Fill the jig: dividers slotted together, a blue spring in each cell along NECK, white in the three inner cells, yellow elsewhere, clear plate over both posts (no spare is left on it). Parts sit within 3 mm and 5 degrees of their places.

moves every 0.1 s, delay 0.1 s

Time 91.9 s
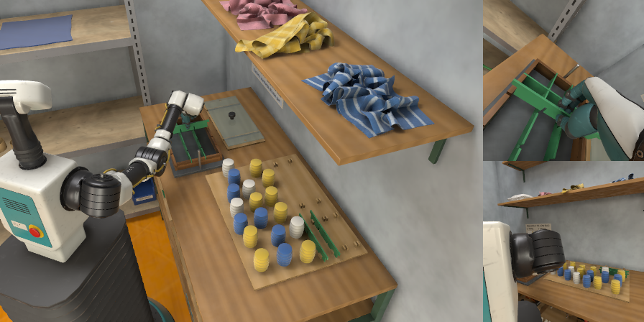C541 R440757606496599510465490593000t515539622i523552625m505552624r491540560l480538554e422725508

R497504499
R498504499
R499504499
R499504499
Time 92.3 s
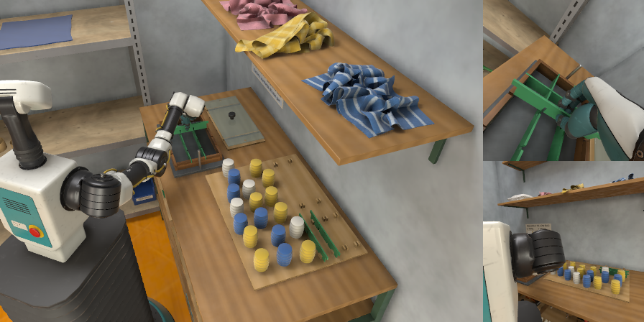C541 R439759607494599510463488592000t515539622i523552625m505552624r491540560l480538554e422725508

R499504499
R499505498
R499505499
R498505499
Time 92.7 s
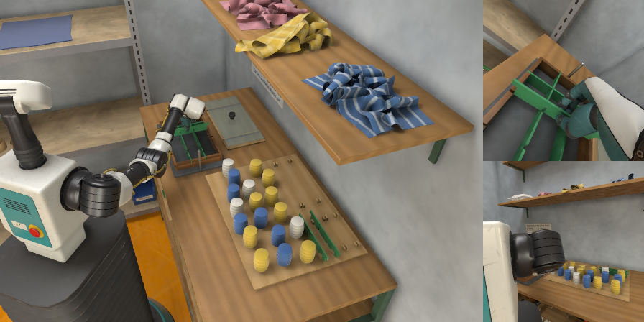C541 R439761607494599510463488592000t515539622i523552625m505552624r491540560l480538554e422726508

R498504499
R498504499
R499504499
R499505499
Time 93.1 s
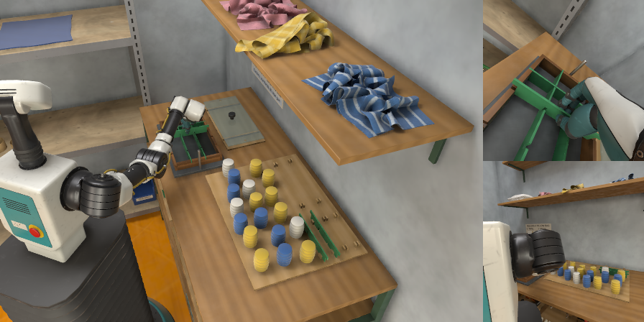C541 R439764607494599510463488592000t515539622i523552625m505552624r491540560l480538554e422727507

R499505499
R499498499
hold
hold
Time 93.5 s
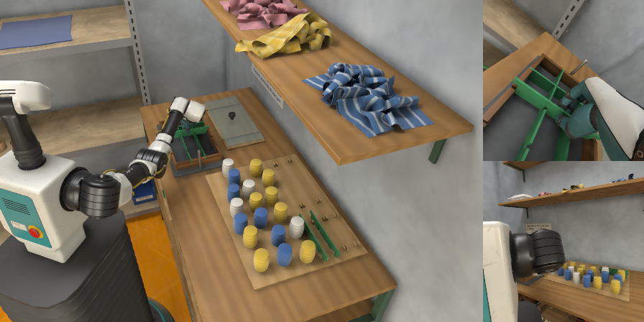C541 R439764607494599510463488592000t515539622i523552625m505552624r491540560l480538554e422726507

hold
hold
hold
hold
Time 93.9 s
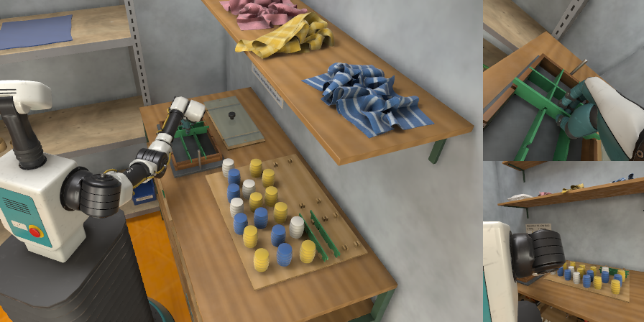C541 R439764607494599510463488592000t515539622i523552625m505552624r491540560l480538554e422726507

hold
R499497499
R499496498
R499494498501500498500
R499493498502500497500
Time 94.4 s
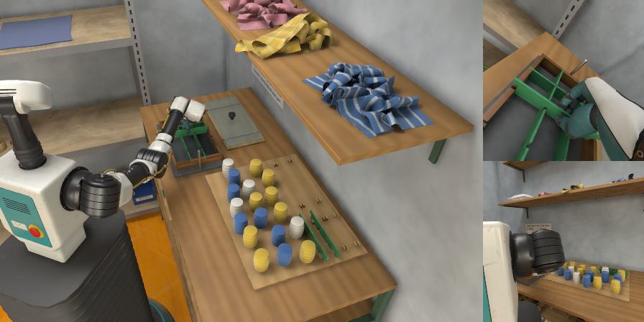C541 R439764607494599510463488592000t515539622i523552625m505552624r491540560l480538554e422727507

hold
R498497499
R498502499
R499504500
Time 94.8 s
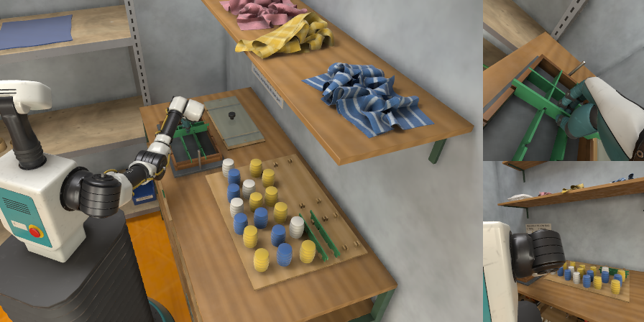C541 R439763606497599512463488592000t515539622i523552625m505552624r491540560l480538554e421728507

R499504499
R499504499
R498504499
R498504499
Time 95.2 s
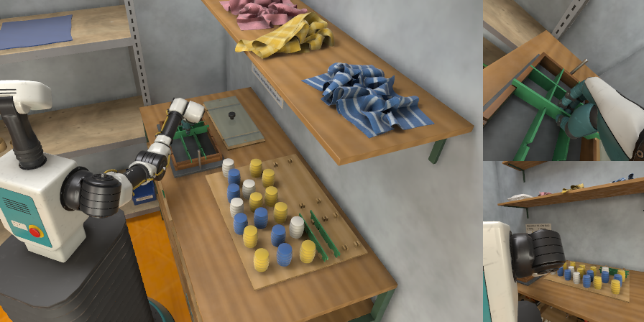C541 R439765606497599512463488592000t515539622i523552625m505552624r491540560l480538554e421729507

R499504499
R499505499
R499505499
R499505499
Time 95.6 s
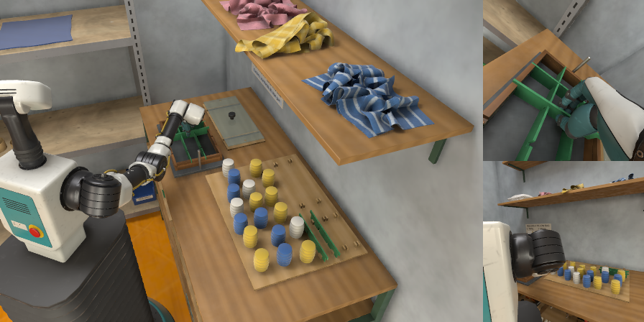C541 R439767606497599512463488592000t515539622i523552625m505552624r491540560l480538554e421729506

R499504499
hold
hold
Rt502519492i498489495m500490494l499500500
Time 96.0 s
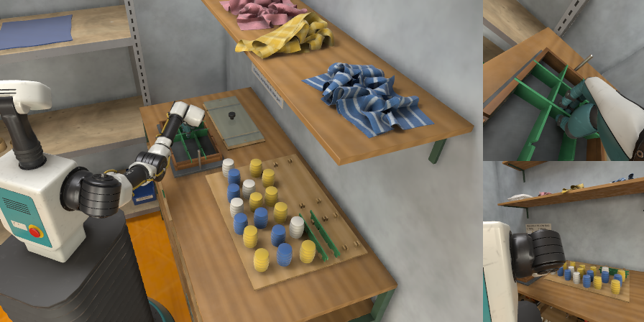C541 R439769606496599512463488592000t515539622i523552625m505552624r491540560l480538554e421729506

Rt500503499i500498499m500498499l499500500
Rt500498500i500502500m500502500l501500500
Rt500496500i500504500m500504500l501500500
Rt500492500i501510500m500509500r500500501l501500501
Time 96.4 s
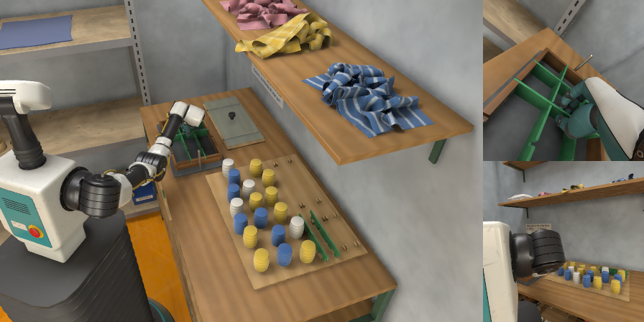C541 R439769606496599512463487592000t515538623i524552625m505552624r491540560l479538554e421729506

Rt500483501i500517500m500518500r500500502l500500503
Rt500487501i500516500m501515501r500501503
Rt500493501i500509500r499501503
Ri500503501r499500503l500500501
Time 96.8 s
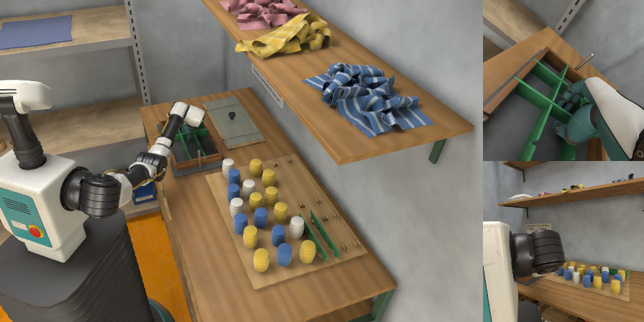C541 R439770606497599512463488592030t515524623i524568625m505569624r491540562l479538557e421729506

Rt500500501l500500501
R498496499m501500500r500500502
R498490499l500501501
R498484499
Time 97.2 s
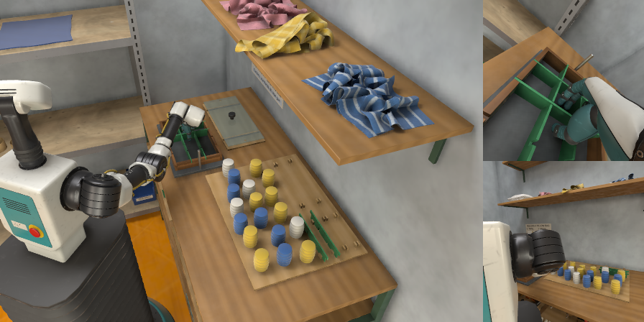C541 R439769606496599512463488592034t515522624i524571626m506571625r490540565l479538558e421729506

R499478499l500501501
R499475499
R499474499
R498478499
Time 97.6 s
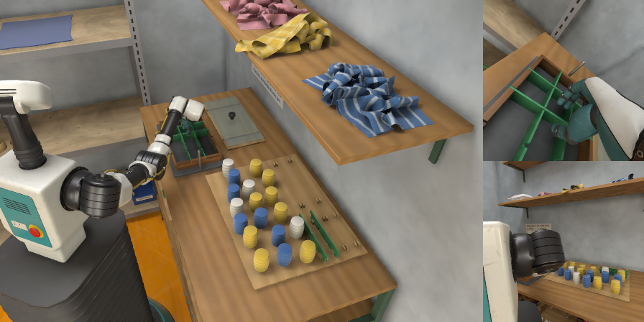C541 R439761606497599512463488592034t515522625i524571626m507571625r490540566l479539559e421728507

R498487499
hold
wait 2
R499498499
hold
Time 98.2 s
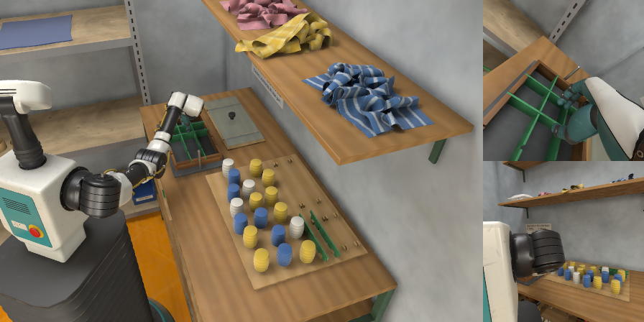C541 R439757606497599512463488592034t515522625i524571626m507571625r490540566l479539559e421727507

R500498500
hold
R500499499
hold
hold
